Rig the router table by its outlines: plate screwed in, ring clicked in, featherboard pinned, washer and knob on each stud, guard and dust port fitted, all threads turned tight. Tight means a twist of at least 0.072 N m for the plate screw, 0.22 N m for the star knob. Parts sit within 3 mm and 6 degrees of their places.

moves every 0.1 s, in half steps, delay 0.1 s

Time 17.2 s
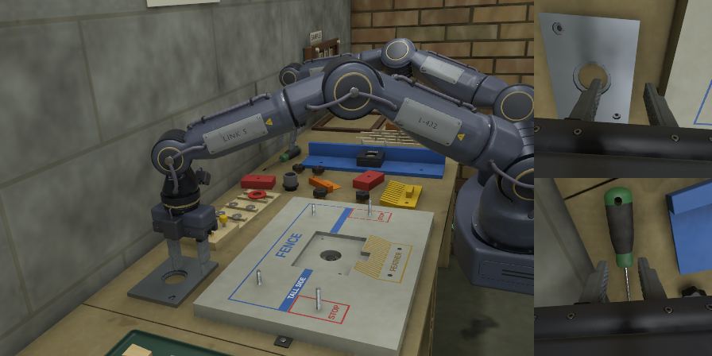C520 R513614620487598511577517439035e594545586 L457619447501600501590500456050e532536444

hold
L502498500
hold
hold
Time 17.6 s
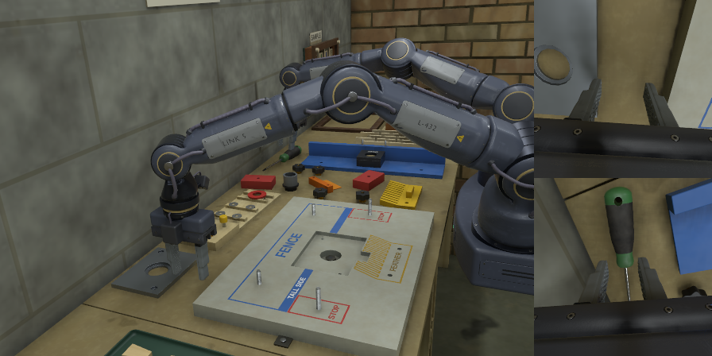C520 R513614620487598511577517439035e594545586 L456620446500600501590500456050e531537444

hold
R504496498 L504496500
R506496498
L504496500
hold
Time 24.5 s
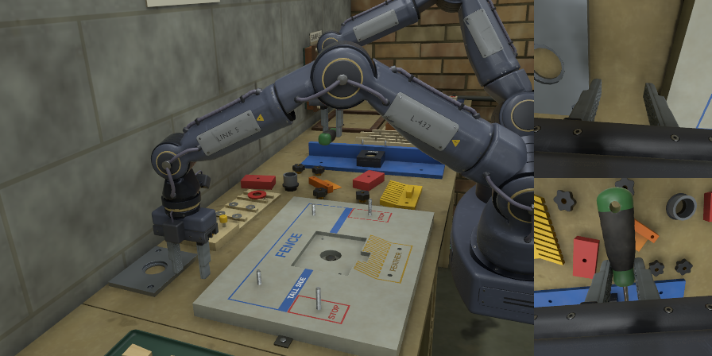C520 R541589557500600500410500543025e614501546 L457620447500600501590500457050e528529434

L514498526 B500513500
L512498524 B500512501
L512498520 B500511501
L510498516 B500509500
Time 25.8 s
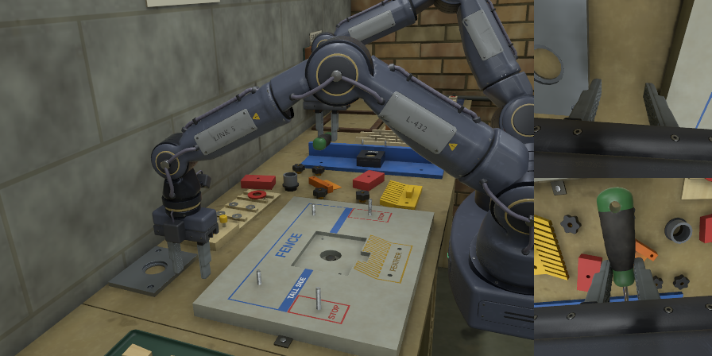C520 R537589548500600500410500543025e609501536 L457620447500600501590500457050e526526429

L476480518
L455488531500502500500
L445498537
L451508535
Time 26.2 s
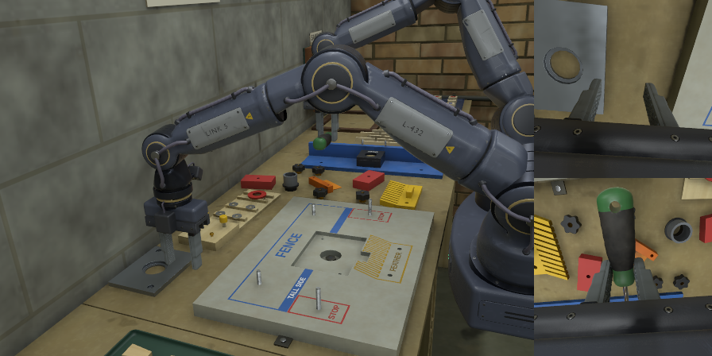C520 R537589548500600500410500543025e609501536 L451616451500600500590500456050e523532432

L472514523
L488518510
L498510502
hold
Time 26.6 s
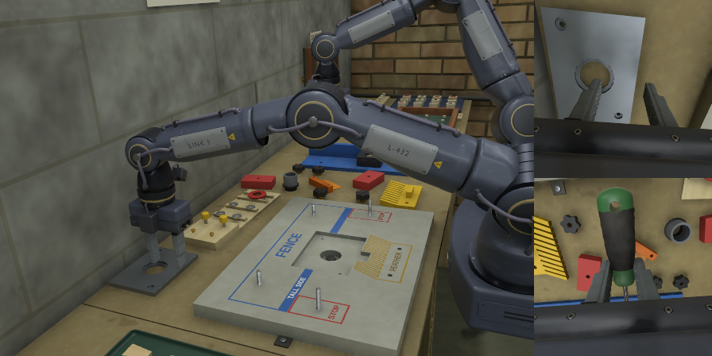C520 R537589548500600500410500543025e609501536 L444619457500600500590500456050e518545435

hold
L504508500498502500500
L504520502
L504524502
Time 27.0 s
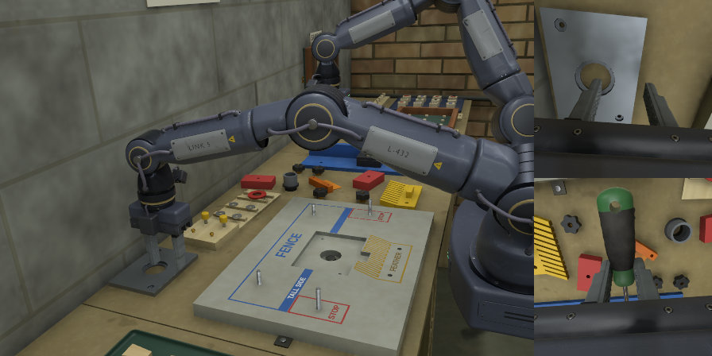C520 R537589548500600500410500543025e609501536 L444620457500600500590500455050e518545435

L504520500
L504510500
hold
L502500498
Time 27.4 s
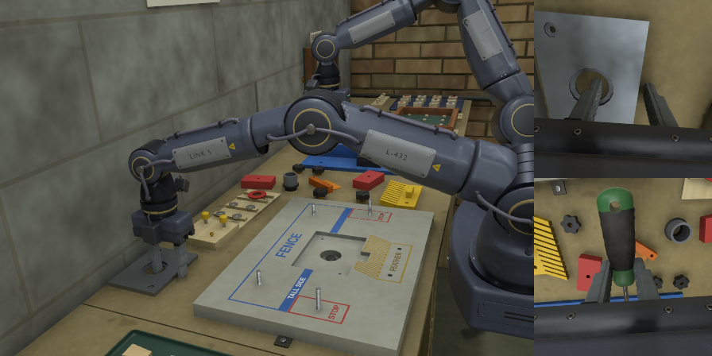C520 R537589548500600500410500543025e609501536 L444625457500600500589499455050e518547436

L502498498500500502460
L502498498500500502460
L502496500500500500460
L502498500500500500460
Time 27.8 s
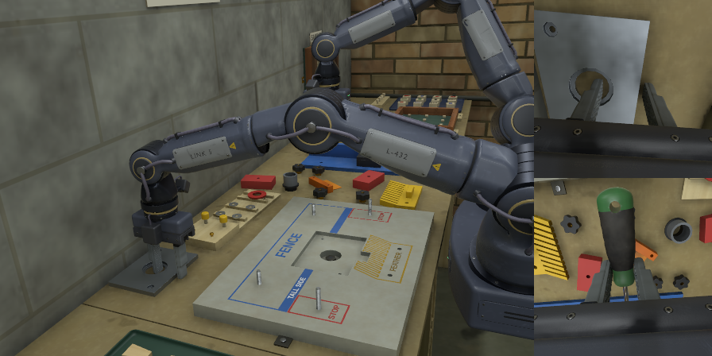C520 R537589548500600500410500543025e609501536 L444625457500600500589500455040e518546436

hold
hold
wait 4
L504482498
L510464498
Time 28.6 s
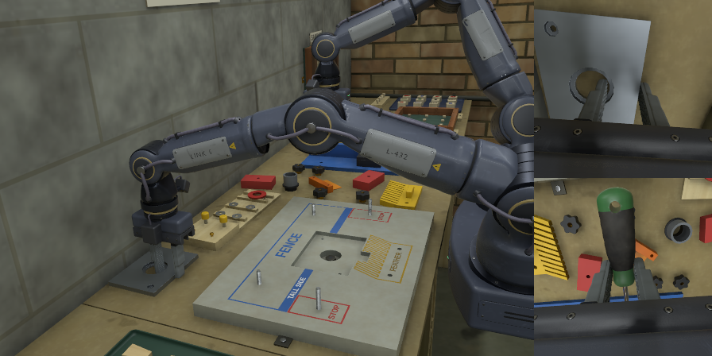C520 R537589548500600500410500543025e609501536 L444625457500600500589500455037e518547436

L536452499
L568452499502500502500
L594462498
L608474496502500502500
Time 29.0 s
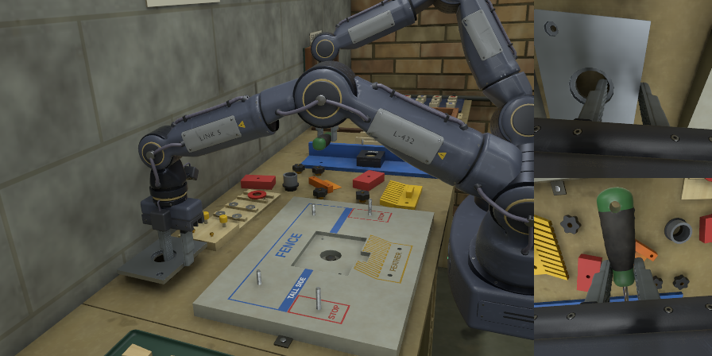C520 R537589548500600500410500543025e609501536 L452617457500600500589500455037e524533435

L618482496
L624486496502498500500
L624488496
L626490494502500502500
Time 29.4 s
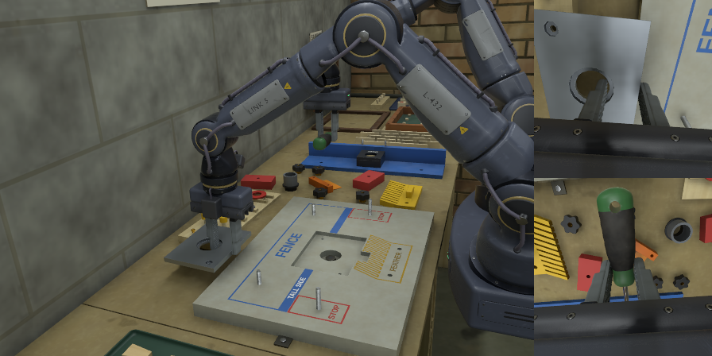C520 R537589548500600500410500543025e609501536 L476613456498600501590502456037e539512431

L622492496
L624492496
L622494496500500500500
L620496494
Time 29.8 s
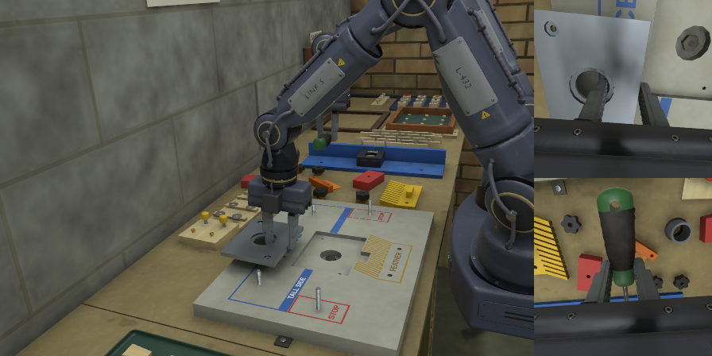C520 R537589548500600500410500543025e609501537 L503612455497600502590504456037e555499425

L614502496502500502500
L602508496
L570514497
L534518499
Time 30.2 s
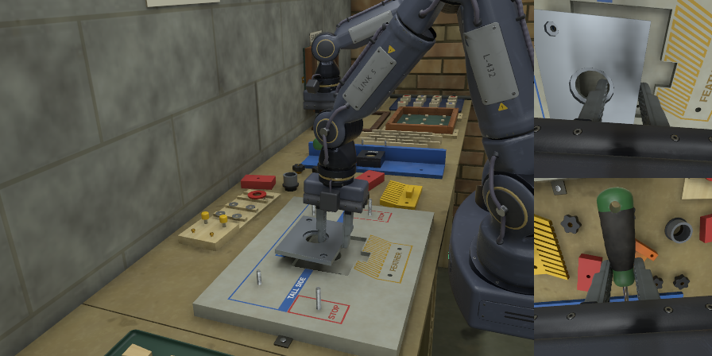C520 R537589548500600500410500543025e609501537 L528613454496600503590505456037e568493420

L512514498
hold
hold
hold
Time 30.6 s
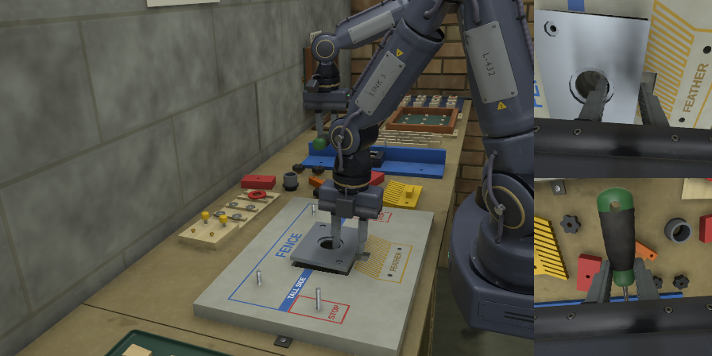C520 R537589548500600500410500543025e609501537 L533616453496600503590505456037e568493422

hold
hold
L498498498
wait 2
L502496500502498502500
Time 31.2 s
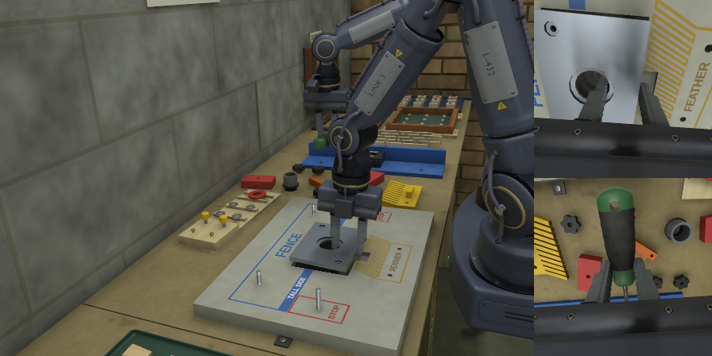C520 R537589548500600500410500543025e609501537 L532616453496600503590505456037e567493422

hold
hold
L502502502
L504506504
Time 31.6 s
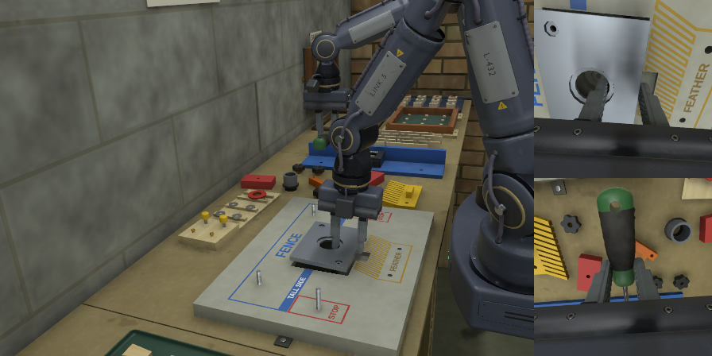C520 R537589548500600500410500543025e609501537 L532616453496600504590505457037e568493421

L504504502500498502500
L502498500
L500496500500500500500
hold
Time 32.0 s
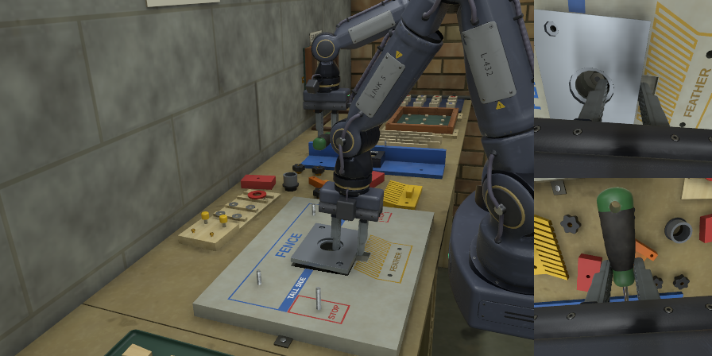C520 R537589548500600500410500543025e609501537 L533617454495600503590505457037e567493423

hold
L504500498
L504504498500500502500
L502504496
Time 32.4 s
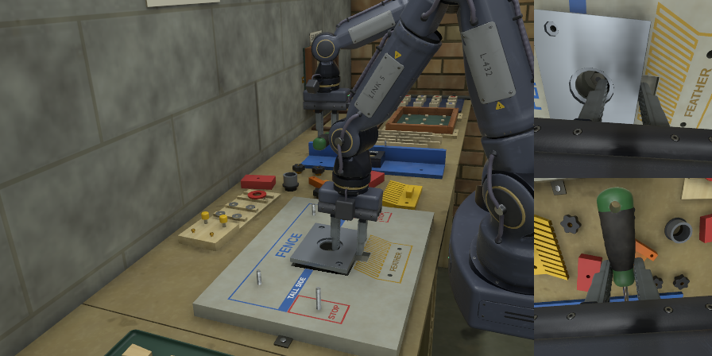C520 R537589548500600500410500543025e609501537 L532618454496600503590505457037e567493423

L498500496
L498498496
L500500498
L504500498
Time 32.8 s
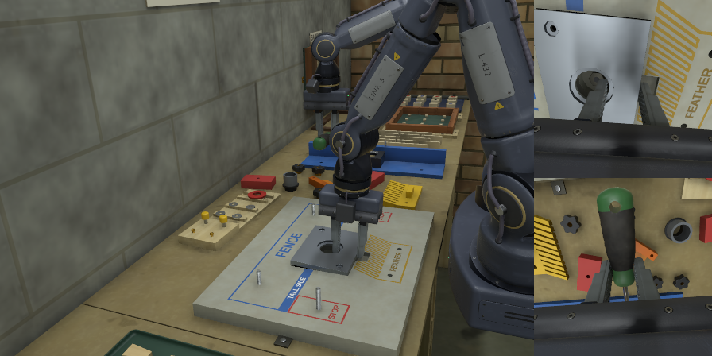C520 R537589548500600500410500543025e609501537 L532619454496600503590505457037e566494424

L506500498
L504502498
L504504498
L504504498498500498500
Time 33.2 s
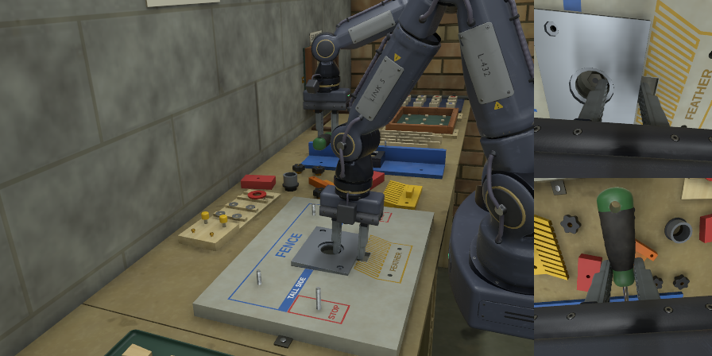C520 R537589548500600500410500543025e609501537 L533619454495600503590506457037e566494425

L502504498496500494500
L502502498496500494500
L502500500496500496500
hold
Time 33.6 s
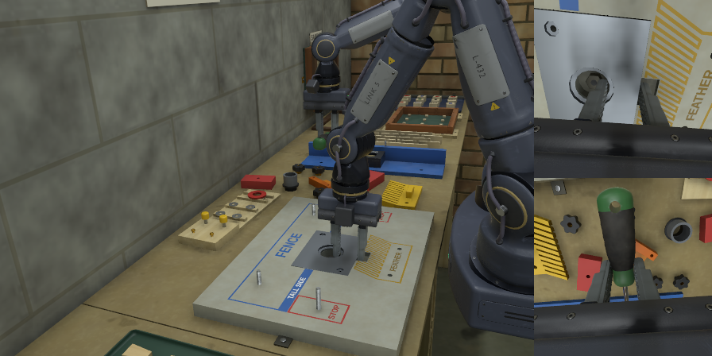C520 R537589548500600500410500543025e609501536 L533621454499600501590501457037e564495426

hold
hold
L502500498500500500510
L502500498500500500509
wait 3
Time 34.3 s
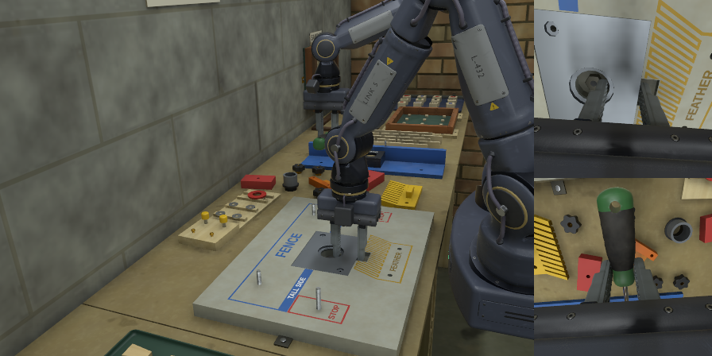C520 R537589548500600500410500543025e609501537 L533621454499600500590500457037e564495427

hold
L500490500
L500472500
L488460504500508500476
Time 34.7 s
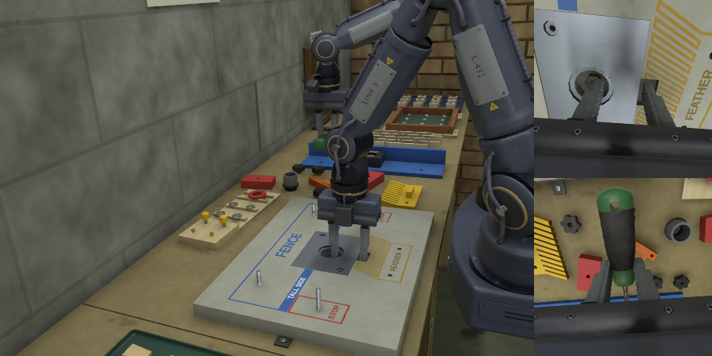C520 R537589548500600500410500543025e609501537 L533620454500600500590500457046e564495427

L464458513498522502500
L433466529496538504500
L407476542494554504500
L389484548494564506500
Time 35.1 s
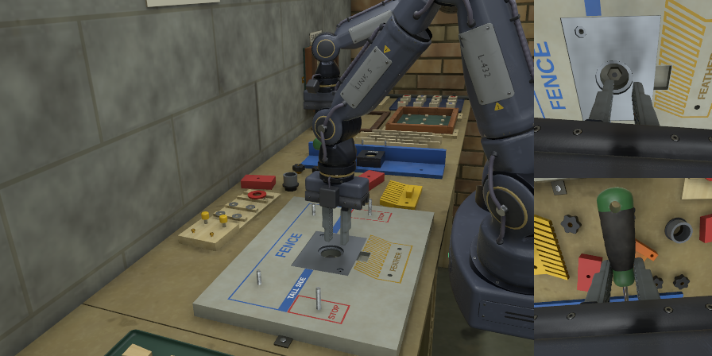C520 R537589548500600500410500543025e609501537 L525612457498600499582501443022e565494424

L387490548494566506500
L389492548496566508500
L387494550498566508500
L385496552498566508500
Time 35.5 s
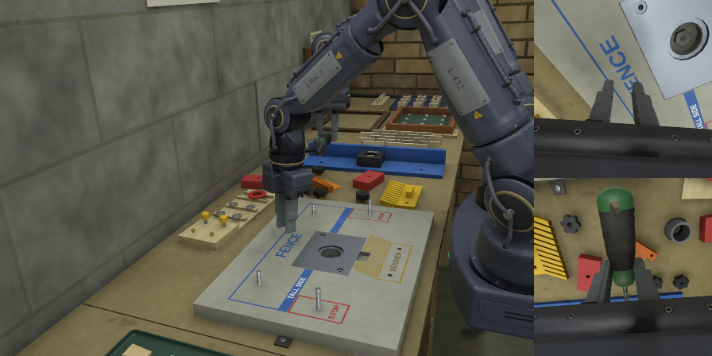C520 R537589548500600500410500543025e609501536 L500610469493600496546500411022e552502432

L385496554498568510500
L387496552500566510500
L387498552502566510500
L391502550504564510500
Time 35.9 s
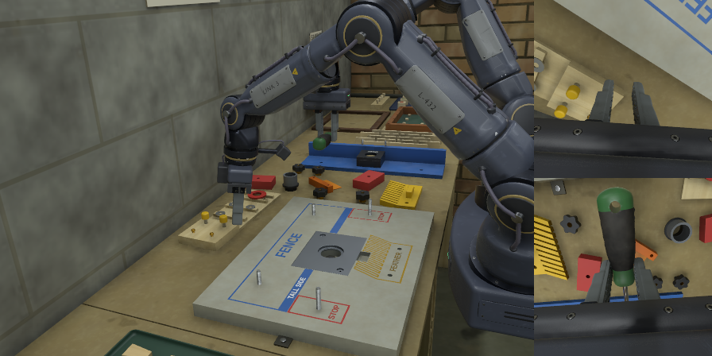C520 R537589548500600500410500543025e609501536 L475609481486599500497500400022e538515437

L401506548504560508500
L423512539504546508500
L458522521502526506500
L482518510502512504500
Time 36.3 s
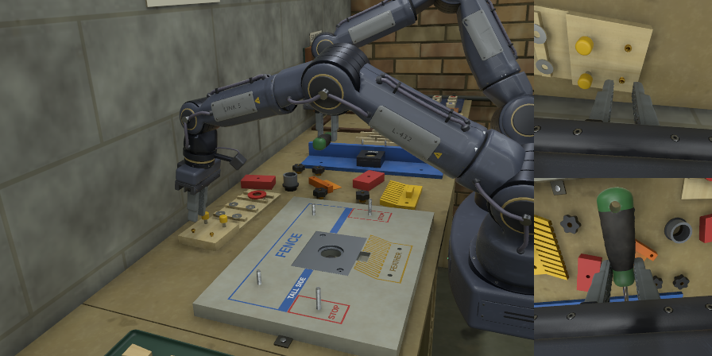C520 R537589548500600500410500543025e609501536 L454611491483598509455500411022e526533441

L496508502
hold
L502498500500500500500
hold
